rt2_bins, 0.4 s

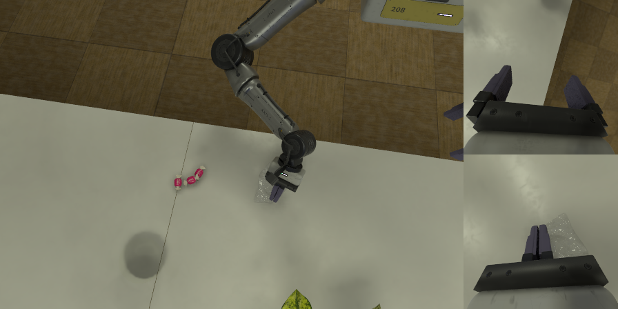R 556 -314 36, 61 -22 -76, -34 -94 0, 1. L 445 67 315, 3 -52 -85, -100 -8 2, 94. Base. Camera 969 -375 1160, -42 -7 -91, -16 99 0

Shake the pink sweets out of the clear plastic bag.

0 126 126 135 128 128 128 142 128 128 128 128 128 128 0 128 128 128
